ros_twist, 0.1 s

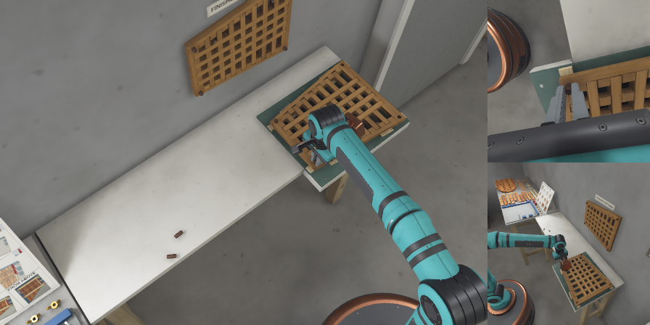R 627 -221 51, 0 0 -100, 99 -13 0, 11. Camera 268 433 1419, 33 -32 -89, -70 -71 -1

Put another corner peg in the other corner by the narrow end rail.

twist: {linear: {x: 0.000, y: 0.000, z: 0.000}, angular: {x: 0.00, y: 0.00, z: 0.00}}
gripper: {position: 0.022}
